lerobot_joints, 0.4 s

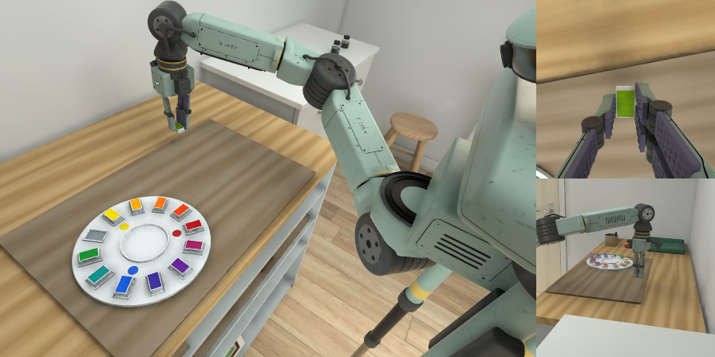R joints 43 111 -87 72 -70 99 42, 814 -47 76, 0 0 -100, -19 -98 0, 19. Torso joints 550. Base. Camera 274 431 543, 34 -66 -67, -82 -55 12
{"j1.pos": 43.0, "j2.pos": 111.4, "j3.pos": -86.8, "j4.pos": 72.2, "j5.pos": -70.5, "j6.pos": 99.0, "j7.pos": 42.4, "grip.pos": 16, "t1.pos": 550.5, "forward.pos": 0.0, "left.pos": 0.0, "turn_left.pos": 0.0}

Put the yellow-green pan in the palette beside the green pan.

{"j1.pos": 37.8, "j2.pos": 113.2, "j3.pos": -84.1, "j4.pos": 79.4, "j5.pos": -67.7, "j6.pos": 99.6, "j7.pos": 43.7, "grip.pos": 11, "t1.pos": 550.4, "forward.pos": 0.0, "left.pos": 0.0, "turn_left.pos": 0.0}
